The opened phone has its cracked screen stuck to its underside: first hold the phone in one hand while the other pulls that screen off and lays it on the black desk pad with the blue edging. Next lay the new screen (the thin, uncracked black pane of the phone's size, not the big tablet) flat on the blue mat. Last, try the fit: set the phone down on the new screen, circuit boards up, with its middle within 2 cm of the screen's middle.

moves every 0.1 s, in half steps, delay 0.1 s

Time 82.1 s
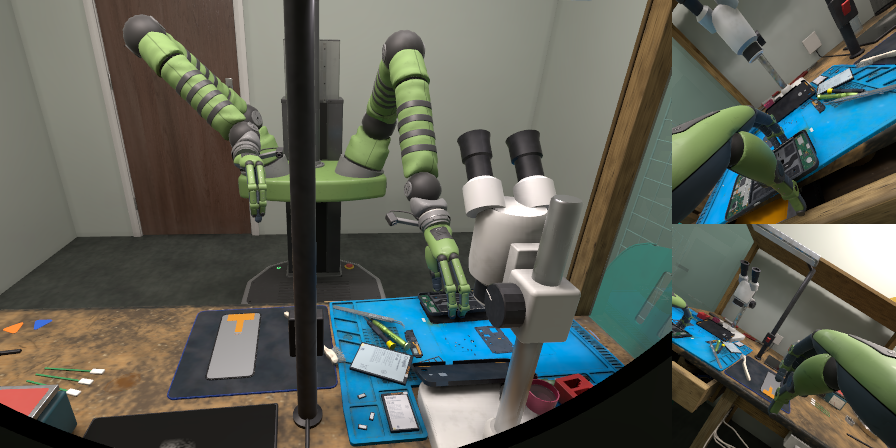C524 R456576440514582444519442421030t515518647i523563644m506563644e372487523 L553608406514594468490534594079t514504646i523411644m506411645e538494512

Lt501488502i499512499m501505499
Lt500496501i500504500m500502500
Lt500501502i500499500m500499500
Lt500499501i500499500m499499500
Lt500502499i500498500m500498500
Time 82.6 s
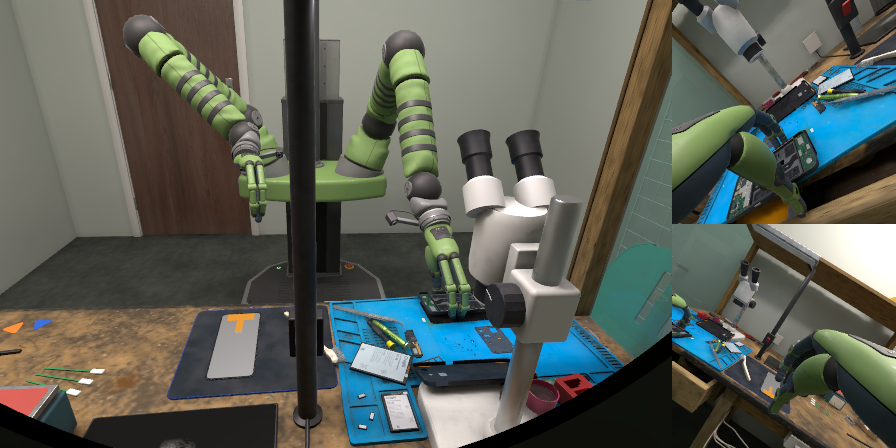C524 R455575440514582444519442421030t515518647i523563644m506563644e372487523 L553608406514594468490533594081t514506647i523410644m506410645e538494512

Lt500501498i500497500m500497500
Lt500503498i500497500m500496500
Lt501498499
Lt500504497
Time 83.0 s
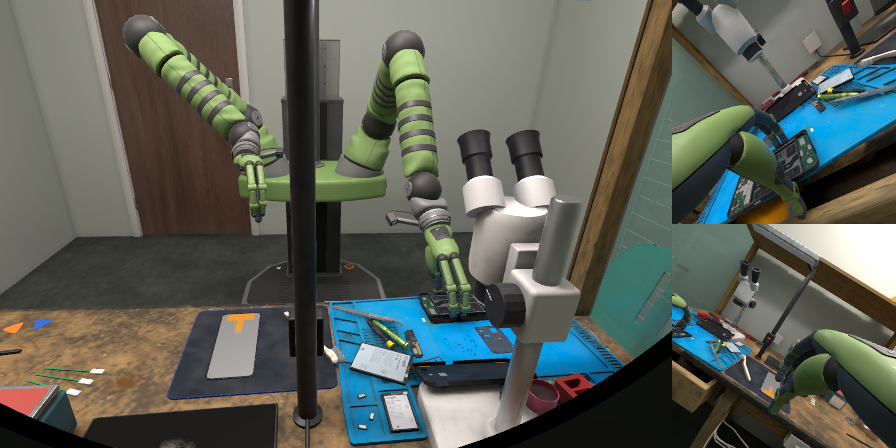C524 R456576440514582444519442421030t515518647i523563644m506563644e372487523 L553608406514594468490533594086t514507645i523407644m506406645e538494512

L499498501t500508496i500499500
Lt500509496
Lt501497502
Lt500499503
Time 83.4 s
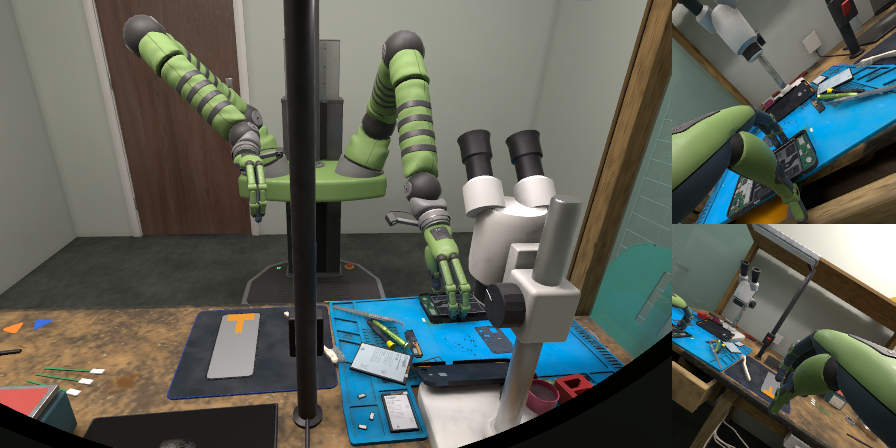C524 R456576440514582444519442421030t515518647i523563644m506563644e372487523 L553608406514594468490534594093t514514642i523406645m506405645e538494512

Lt500495504
Lt500498501
L501498501t500496499
Lt500501497
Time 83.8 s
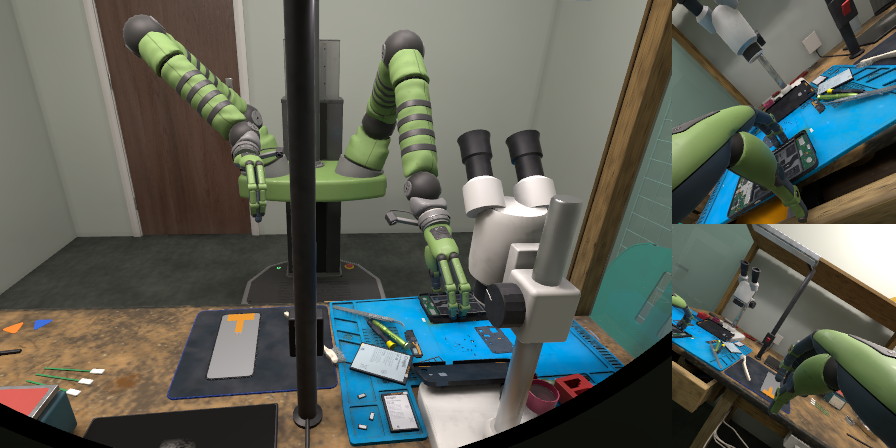C524 R456576440514582444519442421030t515518647i523563644m506563644e372487523 L552608406514594468490533594090t514510645i523406645m506405645e538494512

Lt500501498
L501496501t500501501i500498500m500498500
Lt500503501m500497499
Lt501499502
Lt501499501
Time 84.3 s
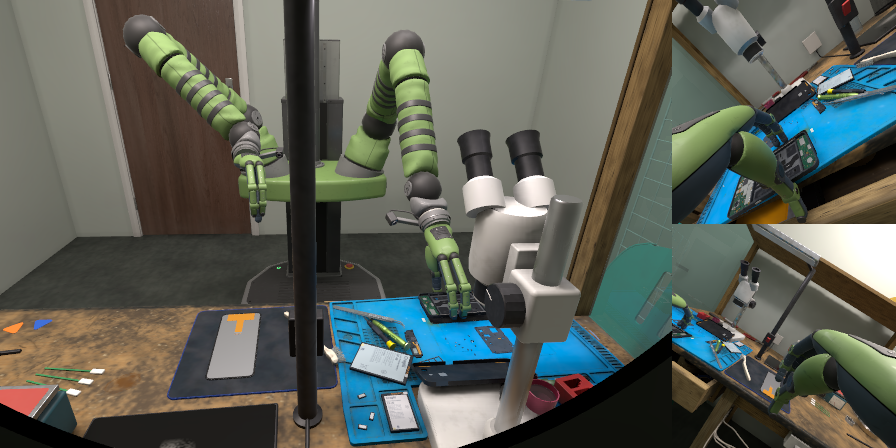C524 R456576440514582444519442421030t515518647i523563644m506563644e372487523 L553608406514594468490534594092t514511644i523405645m506404645e538494512

Lt500503499i500499499
Lt500502498
L500496503t501501499
L500488503t500502500
L503476503t501498501m501500499
L505470503t500502500
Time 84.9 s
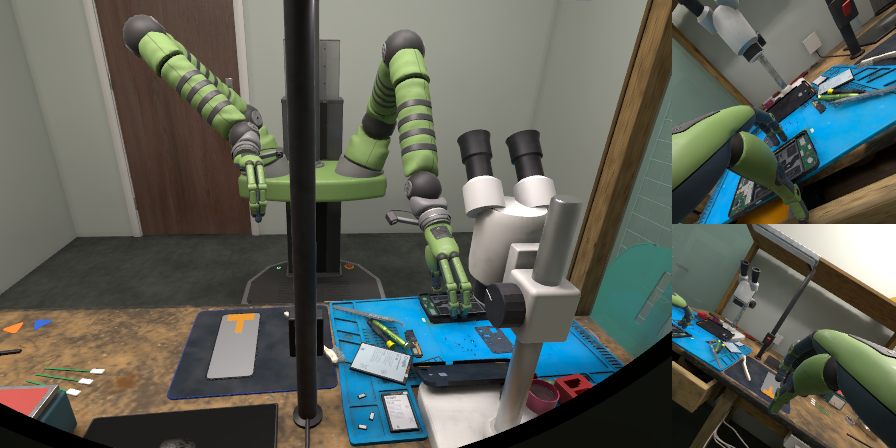C524 R456576440514582444519442421030t515518647i523563644m506563644e372487523 L553608406514594468490534594095t515513643i523403644m506402644e538494512

L511468503t500501500
L518468505t500500501
L527468506t500503498
L532470506t500503497
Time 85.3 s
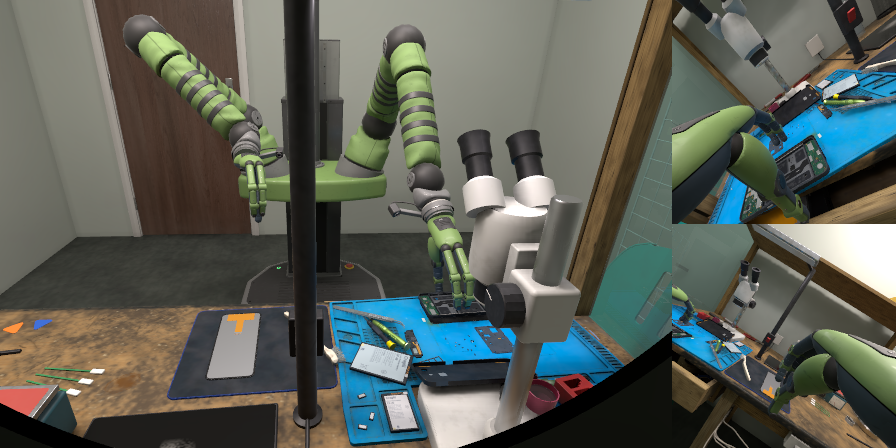C524 R456576440514582444519442421030t515518647i523563644m506563644e372487523 L555602406514594468490534594095t515512645i523403644m506403644e540490515

L531472505
L521480503
hold
hold
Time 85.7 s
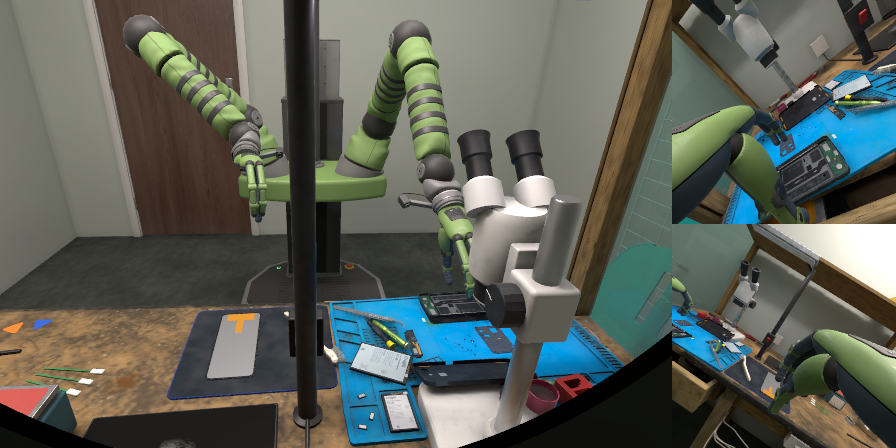C524 R456576440514582444519442421030t515518647i523563644m506563644e372487523 L559598407514594468490534594097t515515643i523403644m506403644e543488517

hold
L503504492
L504510483
L504510478
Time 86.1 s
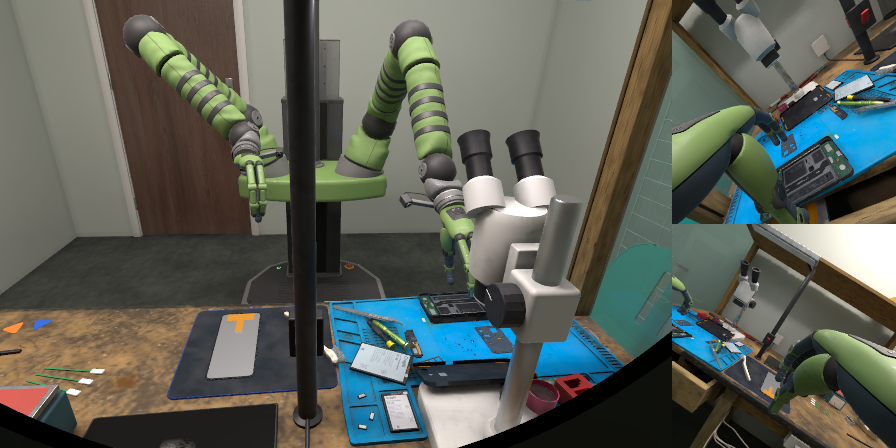C524 R456575440514582444519442421030t515518647i523563644m506563644e372487523 L560598406514594468490534594097t515515643i523403644m506403644e543488517

L503506479
L502502482
L504500486
L502498487
